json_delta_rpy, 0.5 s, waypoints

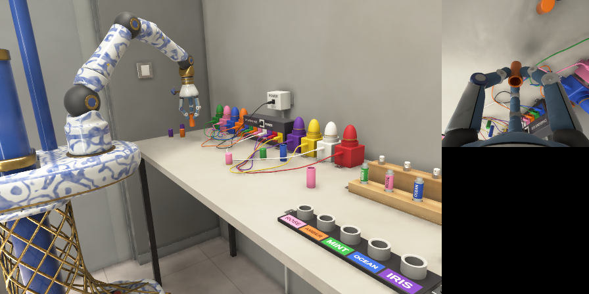R 544 208 124, 1 0 -100, 100 -2 1, 19, tips 0 -17 148, 16 8 147, -15 8 148. Base. Camera -77 -1142 360, 48 84 -26, 86 -51 -7

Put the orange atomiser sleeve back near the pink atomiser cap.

{"arm": {"position": {"x": -16.2, "y": -194.6, "z": 5.1}, "rotation": {"roll": -0.3, "pitch": 0.3, "yaw": 0.0}, "grip": 0.03, "thumb": {"thumb_x": 0.0, "thumb_y": 8.9, "thumb_z": -3.5}, "index": {"index_x": -18.4, "index_y": -6.1, "index_z": -9.6}, "middle": {"middle_x": 19.6, "middle_y": -7.8, "middle_z": -10.8}}, "base": {"forward": 0.0, "left": 0.1, "turn_left": 0.0}}
